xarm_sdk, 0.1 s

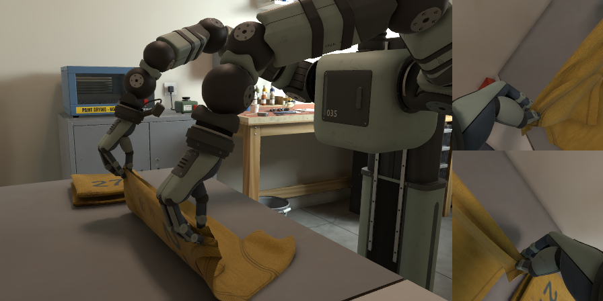R 608 -184 101, -26 0 -97, 97 0 -26, 1, tips 13 29 105, 19 42 106, 4 41 106, -10 38 102. L 610 183 98, -25 1 -97, -97 1 25, 2, tips 13 -26 105, 18 -41 105, 4 -41 106, -11 -40 102. Base. Camera 818 638 310, -49 -85 -19, -87 50 1
right.set_servo_cartesian([607.6, -183.7, 101.2, -165.1, 0.1, 89.8])
right.set_gripper_position(5)
right.move_thumb(12.9, 28.7, 105.4)
right.move_index(18.6, 42.1, 105.6)
right.move_middle(4.4, 41.4, 105.6)
right.move_ring(-10.4, 37.8, 101.7)
left.set_servo_cartesian([610.4, 183.0, 98.4, 165.4, 0.3, -90.5])
left.set_gripper_position(22)
left.move_thumb(12.9, -26.4, 105.2)
left.move_index(17.9, -41.2, 105.2)
left.move_middle(3.6, -40.8, 105.7)
left.move_ring(-10.9, -39.7, 102.5)
base.move(0.0, 0.0, 0.0)

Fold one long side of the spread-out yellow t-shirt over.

right.set_servo_cartesian([619.2, -183.9, 90.5, -164.6, -0.2, 89.8])
right.set_gripper_position(0)
right.move_thumb(16.9, 63.4, 88.2)
right.move_index(15.4, 22.6, 96.4)
right.move_middle(4.2, 31.3, 100.1)
right.move_ring(-10.4, 37.6, 101.6)
left.set_servo_cartesian([622.0, 182.6, 87.7, 165.1, -0.1, -90.5])
left.set_gripper_position(0)
left.move_thumb(16.7, -60.9, 88.3)
left.move_index(15.0, -22.6, 95.0)
left.move_middle(4.3, -30.7, 100.0)
left.move_ring(-10.4, -38.7, 102.5)
base.move(0.0, 0.1, 0.0)
